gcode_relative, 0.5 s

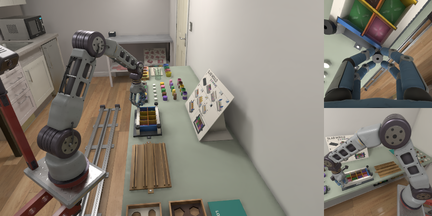R 888 47 66, 0 0 -100, -96 28 0, 11, tips 18 -14 147, 18 14 146, -18 14 147, -18 -14 147. Base. Camera -8 -715 708, 73 47 -50, 54 -84 -1

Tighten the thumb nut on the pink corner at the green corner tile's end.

G91 G1 X-0.1 Y-0.1 Z-0.8 A0.0 B0.0 C2.5 S11.6
